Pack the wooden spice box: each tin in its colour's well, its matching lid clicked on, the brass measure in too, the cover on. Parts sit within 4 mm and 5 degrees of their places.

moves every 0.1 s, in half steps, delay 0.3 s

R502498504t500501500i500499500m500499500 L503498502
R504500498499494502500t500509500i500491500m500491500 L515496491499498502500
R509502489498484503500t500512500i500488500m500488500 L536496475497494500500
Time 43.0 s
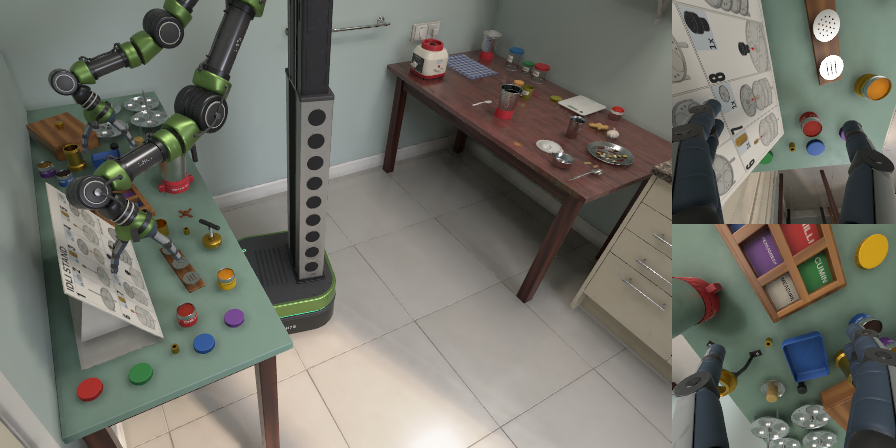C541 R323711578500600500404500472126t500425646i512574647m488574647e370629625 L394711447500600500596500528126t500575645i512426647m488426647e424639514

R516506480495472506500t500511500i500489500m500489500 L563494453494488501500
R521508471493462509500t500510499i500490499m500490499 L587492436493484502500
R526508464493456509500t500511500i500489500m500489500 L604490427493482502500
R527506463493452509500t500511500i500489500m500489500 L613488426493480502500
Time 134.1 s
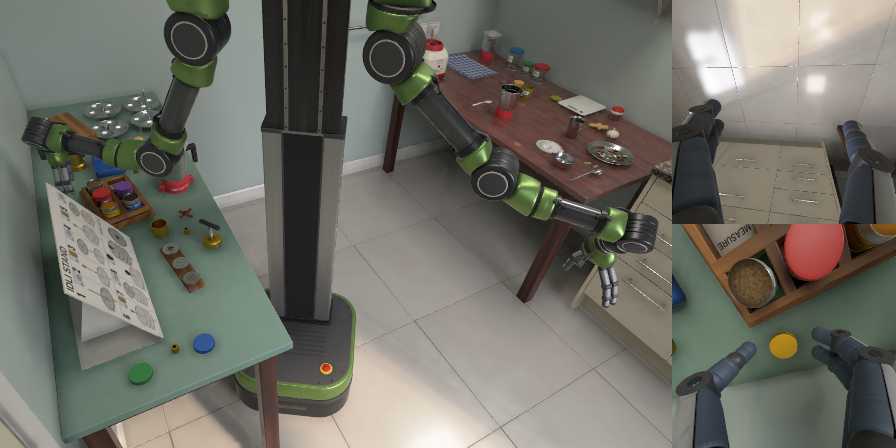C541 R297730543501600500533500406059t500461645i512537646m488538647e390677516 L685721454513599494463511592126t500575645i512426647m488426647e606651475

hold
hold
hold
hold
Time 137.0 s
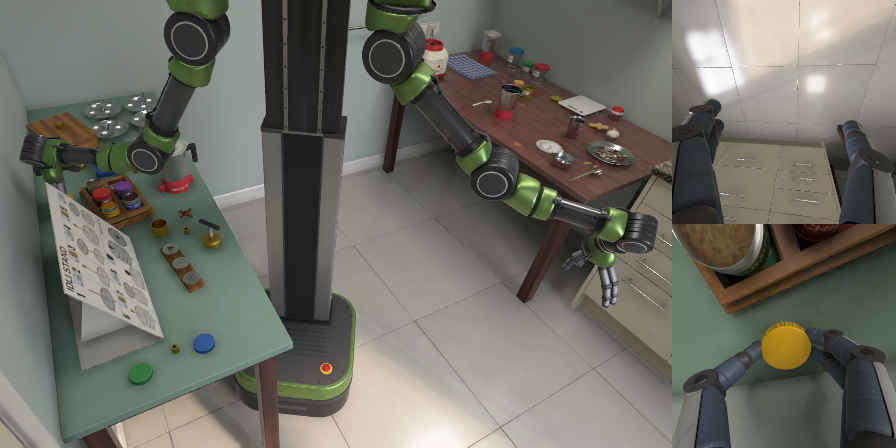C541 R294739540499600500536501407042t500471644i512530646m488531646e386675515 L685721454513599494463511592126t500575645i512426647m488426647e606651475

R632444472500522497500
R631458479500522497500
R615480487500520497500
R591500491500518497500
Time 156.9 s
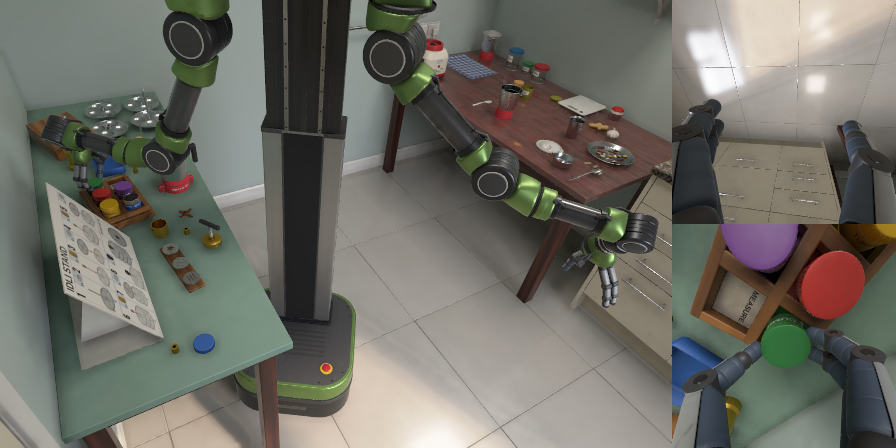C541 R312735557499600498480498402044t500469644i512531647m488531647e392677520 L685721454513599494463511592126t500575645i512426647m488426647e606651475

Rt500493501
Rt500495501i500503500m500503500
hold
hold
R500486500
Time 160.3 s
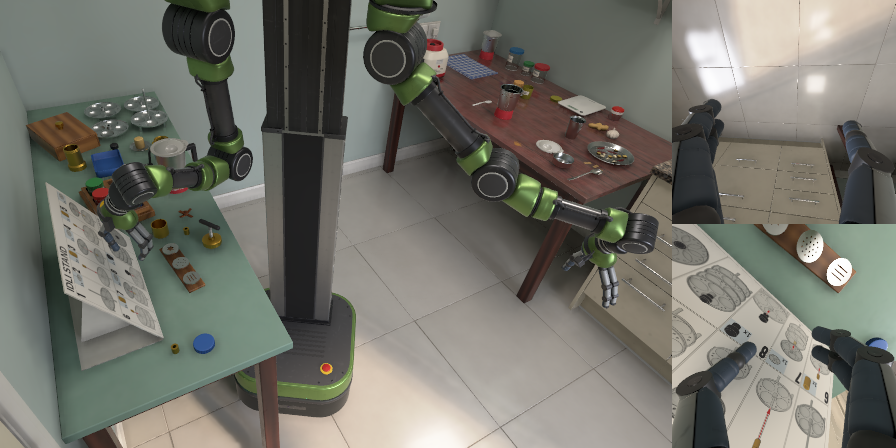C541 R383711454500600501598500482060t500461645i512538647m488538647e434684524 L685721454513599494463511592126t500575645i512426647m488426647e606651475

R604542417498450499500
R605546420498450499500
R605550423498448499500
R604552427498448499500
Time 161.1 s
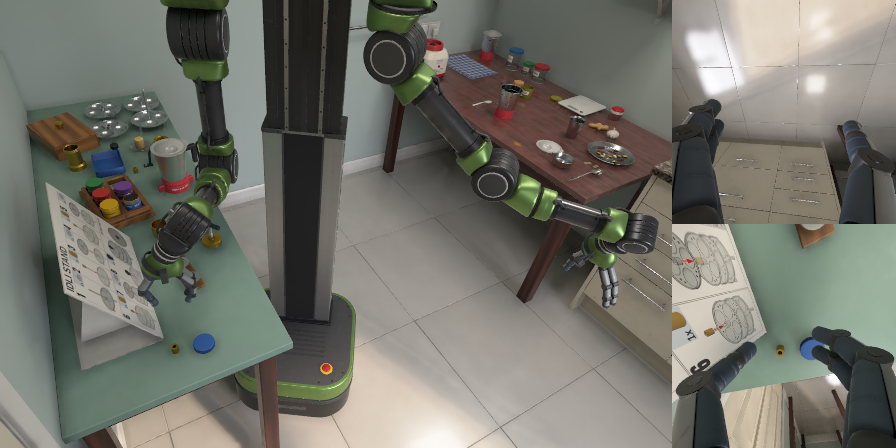C541 R415723426499600501592501538060t500461645i512538647m488538647e428685517 L685722454513599494463511592126t500575645i512426647m488426647e605651475

R540544476498470499500
R520528488498482499500
hold
hold
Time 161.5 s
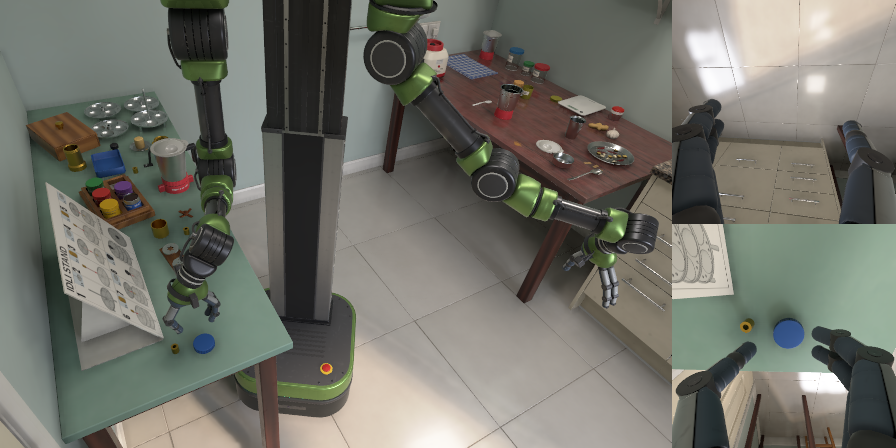C541 R430733417499600501579500561060t500461645i512538647m488538647e428685512 L685722454513599494463511592126t500575645i512426647m488426647e605651475

R499500502
hold
hold
hold
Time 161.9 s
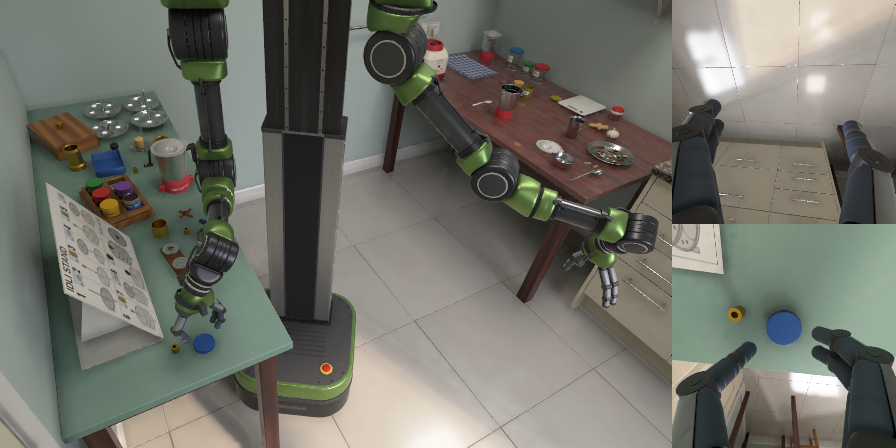C541 R432736415500600500574500567060t500461645i512538647m488538647e428685512 L685722454513599494463511592126t500575645i512426647m488426647e605651475

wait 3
R496516502
R496534502
R494552501
R496560499
R497556500
R499544502
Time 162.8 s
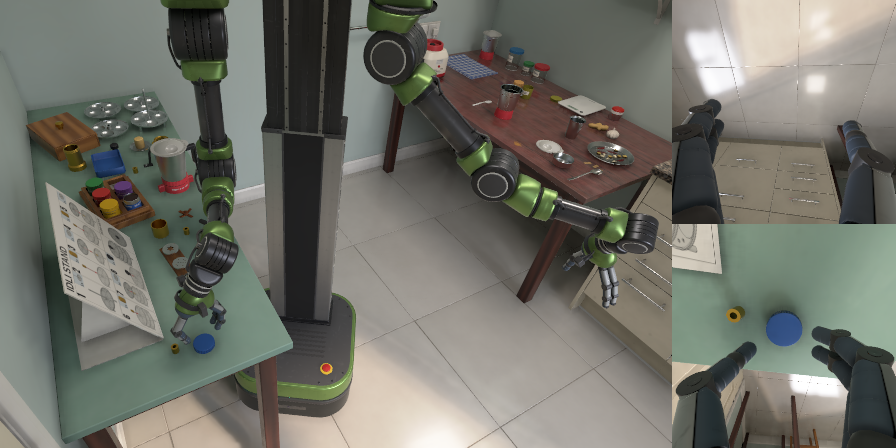C541 R432738415500600500574500567060t500461645i512538647m488538647e428685512 L685722454513599494463511592126t500575645i512426647m488426647e605651475

R498528503
hold
hold
hold
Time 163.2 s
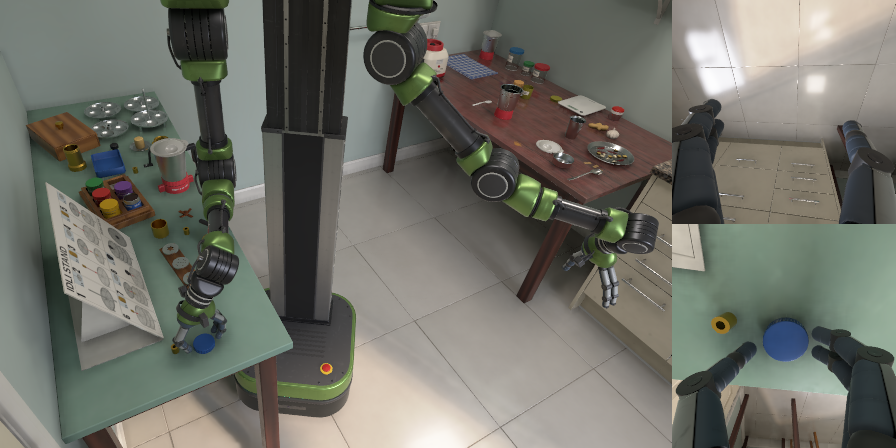C541 R432747415500600500574500567060t500461645i512538647m488538647e428685511 L685722454513599494463511592126t500575645i512426647m488426647e605651475

hold
Rt500508500i500491500m500492500
Rt500512500i500488500m500488500
Rt500502500i500499500m500499500
Rt500507499i500494499m500494499
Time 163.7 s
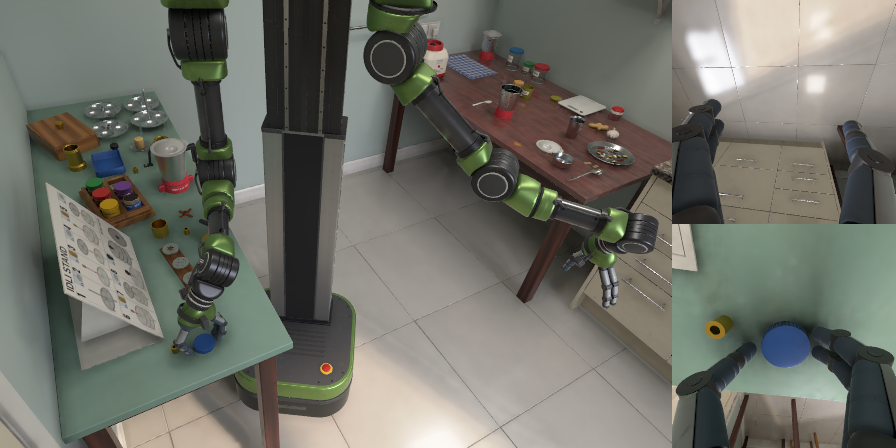C541 R432749415500600500574500567060t500461645i512538647m488538647e428685511 L685722454513599494463511592126t500575645i512426647m488426647e605651475

Rt500518495i500487497m500487497
Rt500528490i500478494m500478494
R497486500498502499500t500527490i500478494m500478494
R494462498498506499500t500527490i500476493m500476493
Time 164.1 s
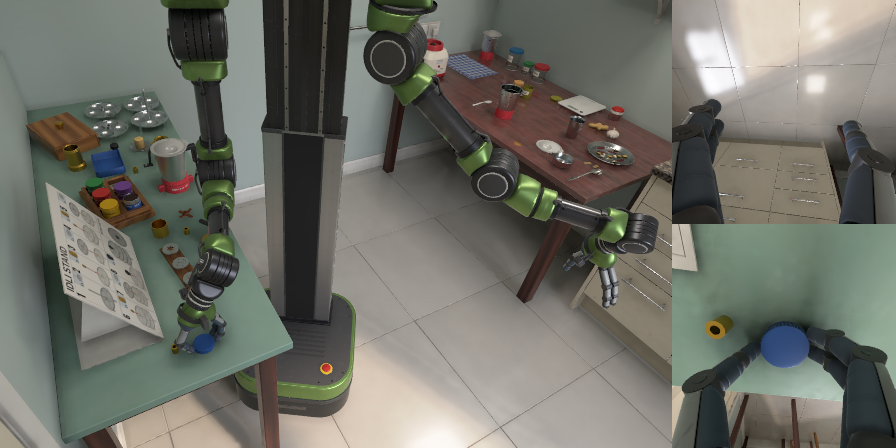C541 R432749415500600500574500567048t500467646i512532647m488532647e428685511 L685722454513599494463511592126t500575645i512426647m488426647e605651475

R482432491500514500500t500526491
R467408481500522500500
R456392472500528500500
R450386470500530500500
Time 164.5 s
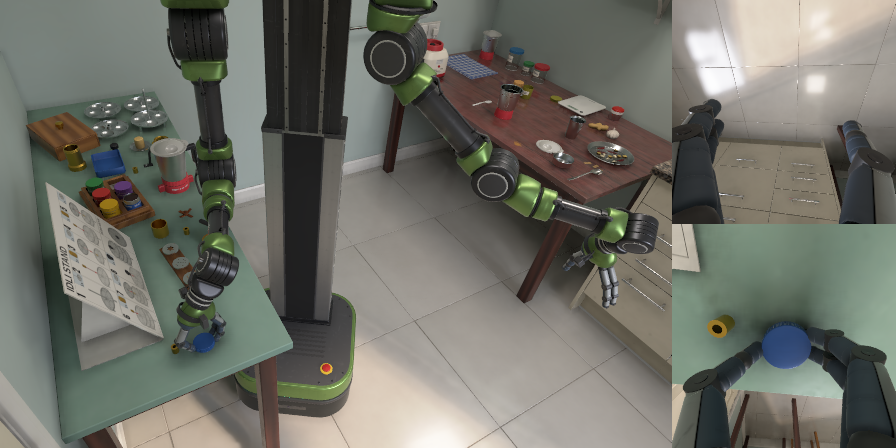C541 R432747415500600500575500566043t500471644i512531647m488531647e428685512 L685722454513599494463511592126t500575645i512426647m488426647e605651475

R452392470500530500500
R457408476502526501500
R470434484502518501500
R482462491500510500500
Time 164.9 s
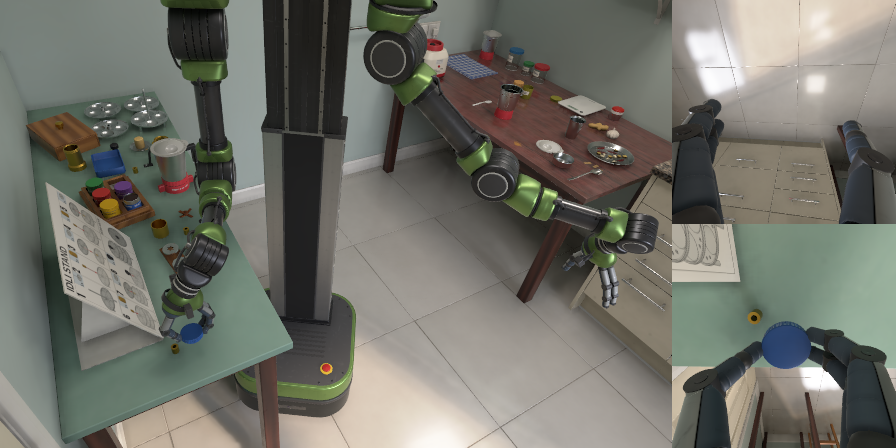C541 R426732411500600500583500556043t500471644i512531647m488531646e429685506 L685722454513599494463511592126t500575645i512426647m488426647e605651475

R491482498
hold
hold
hold
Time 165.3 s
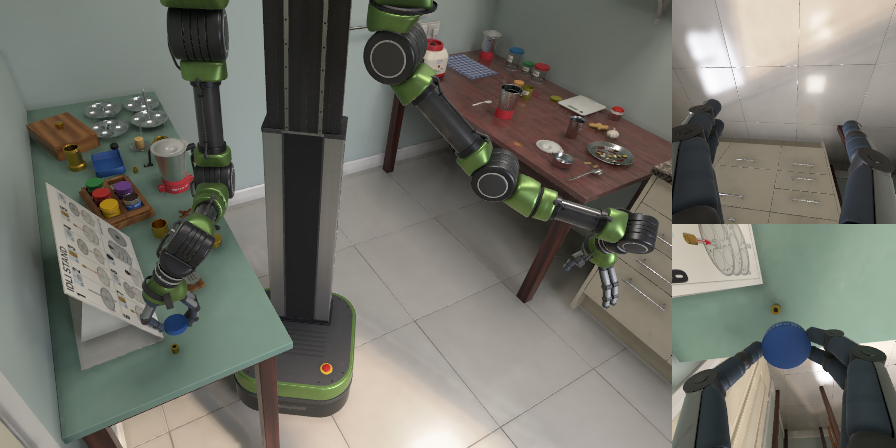C541 R420719408500600500589500545043t500471644i512531647m488531646e429684499 L685722454513599494463511592126t500575645i512426647m488426647e605651475

hold
B495498498
R499500502 B487495495
B477492492
B468489489
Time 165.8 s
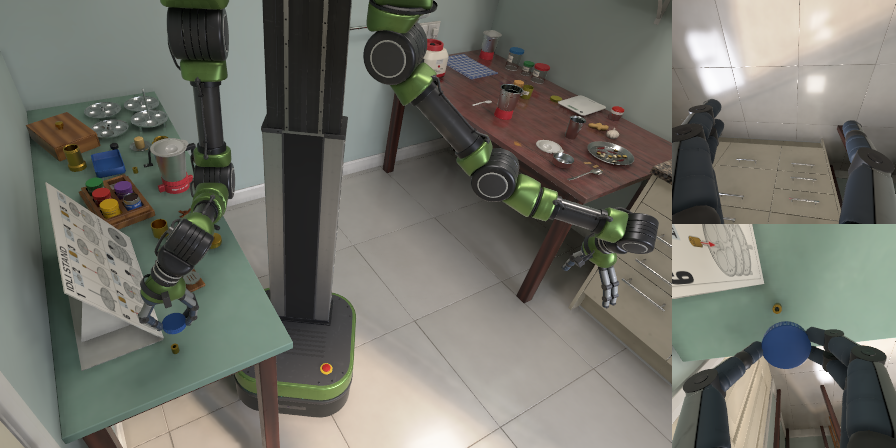C541 R420719408500600500589500545043t500471644i512531647m488531646e429684499 L685722454513599494463511592126t500575645i512426647m488426647e605651475

B459486486
B451484482
B444482480
B439480478
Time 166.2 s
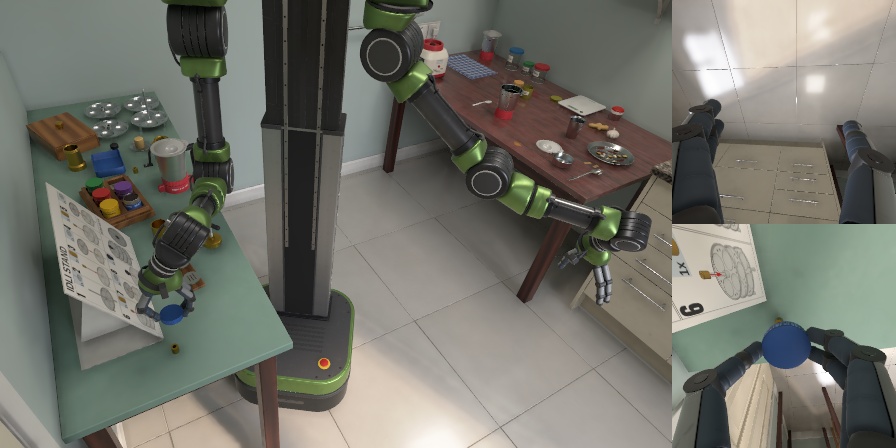C541 R416719417500600500590500543043t500471644i512531647m488531646e426684509 L682722458513599494465510593126t500575645i512426647m488426647e602651481

B435478477
B432478476
B430477475
B431477475
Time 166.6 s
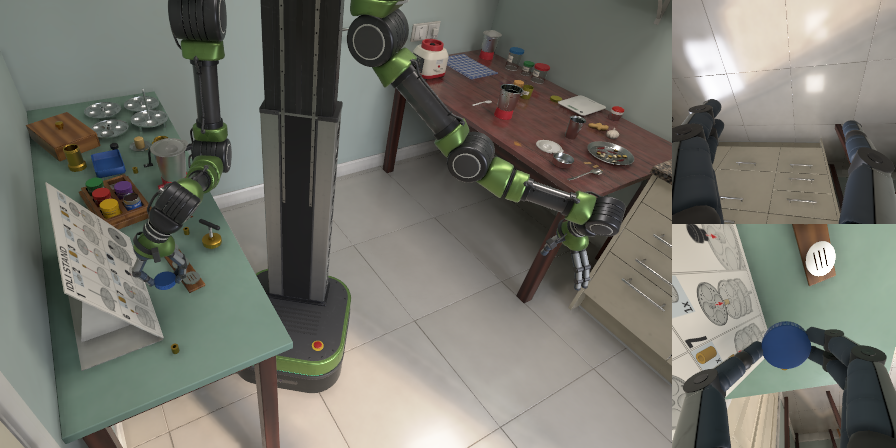C541 R404719444500600500592500538043t500471644i512531647m488531646e420684535 L672722470512599493470511595126t500575645i512426647m488426647e594651497

B432478476
B435479477
B439480478
B446482480
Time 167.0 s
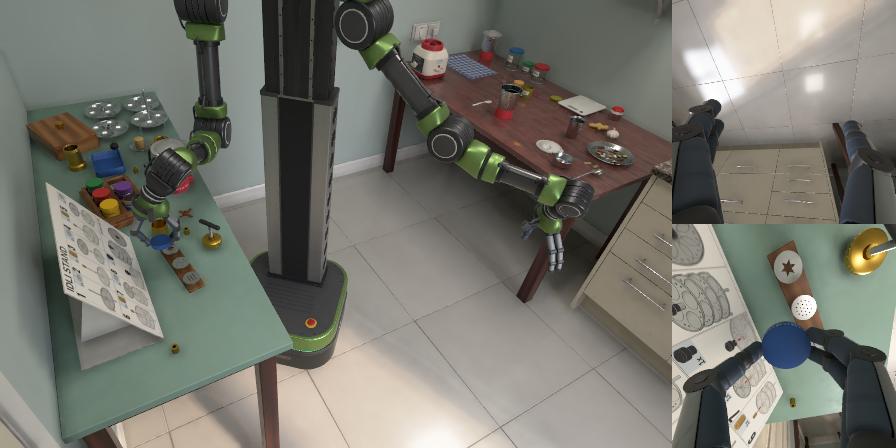C541 R392719479500600500595500532043t500471644i512531647m488531646e414684568 L661721487512599492477511597126t500575645i512426647m488426647e585651518

B452484483
B460487485
B468489488
B478492492
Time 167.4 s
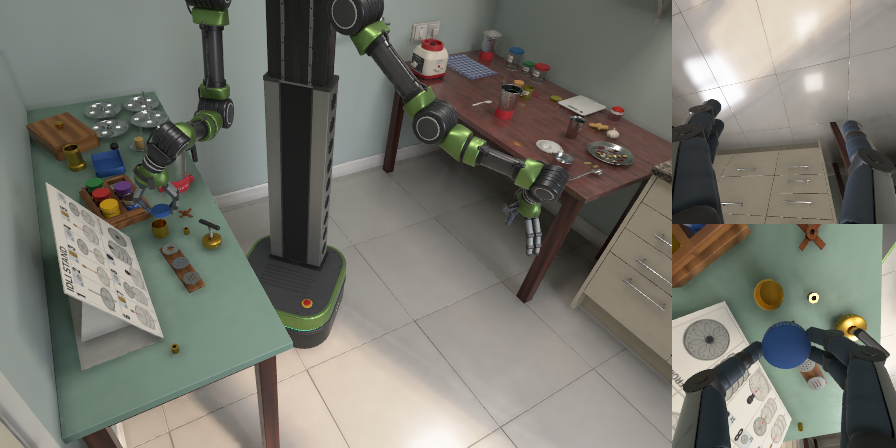C541 R383718511500600500597500526043t500471644i512531647m488531646e411684598 L652721502511599491483511598126t500575645i512426647m488426647e578651537

B487495496
hold
hold
hold
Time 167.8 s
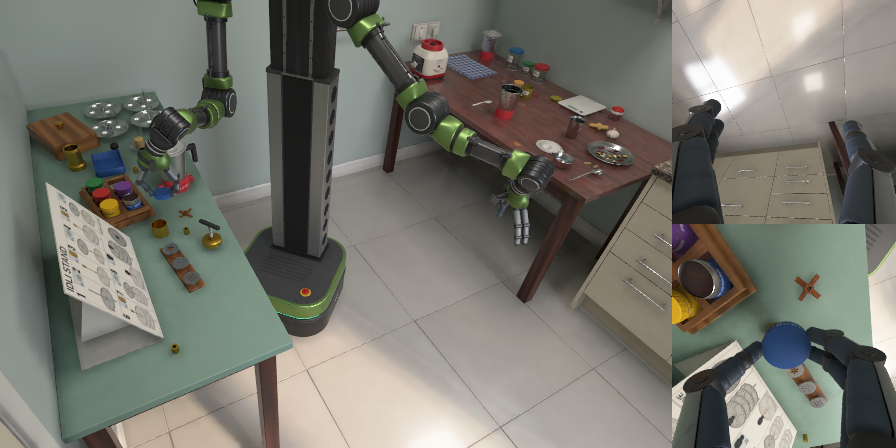C541 R379718529500600499597500522043t500471644i512531647m488531646e410684615 L647721510511599490487511598126t500575645i512426647m488426647e575651548

hold
hold
hold
hold
